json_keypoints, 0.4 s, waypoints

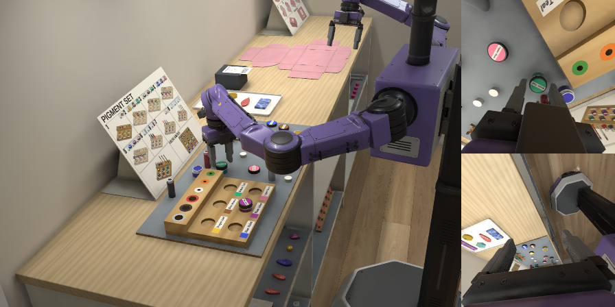R 400 -393 237, 2 39 -92, -100 6 0, 94. L 561 288 55, 0 0 -100, 58 82 0, 47. Base. Camera -207 1497 885, 45 -75 -49, -87 -49 -6
{"right": {"points": [397.2, -439.9, 347.3, 457.1, -396.9, 236.8, 343.3, -390.0, 236.6]}, "left": {"points": [560.6, 287.7, 175.0, 579.9, 314.9, 55.0, 541.3, 260.5, 55.0]}, "base": [0.0, 0.0, 0.000]}

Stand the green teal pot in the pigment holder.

{"right": {"points": [397.9, -439.5, 346.5, 457.7, -396.5, 236.0, 343.9, -389.6, 235.9]}, "left": {"points": [559.9, 288.0, 162.7, 579.1, 315.3, 42.7, 540.7, 260.8, 42.7]}}
